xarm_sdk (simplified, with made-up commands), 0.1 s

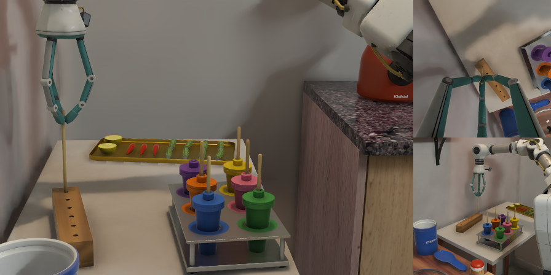R 656 -423 988, 2 5 -100, -47 88 3, 2, tips 0 -8 199, 6 3 199, -7 4 199. Camera 657 807 1301, -20 -94 -28, -98 21 1
arm.set_servo_cartesian([655.8, -423.0, 988.0, 178.0, 2.1, -152.0])
arm.set_gripper_position(11)
arm.move_thumb(0.0, -8.1, 199.4)
arm.move_index(5.7, 3.2, 199.5)
arm.move_middle(-6.9, 4.1, 199.4)

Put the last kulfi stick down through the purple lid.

arm.set_servo_cartesian([620.7, -412.3, 1016.0, 178.3, 1.7, -152.0])
arm.set_gripper_position(0)
arm.move_thumb(0.0, -5.0, 198.2)
arm.move_index(1.4, 0.8, 197.5)
arm.move_middle(-1.6, 1.3, 197.2)
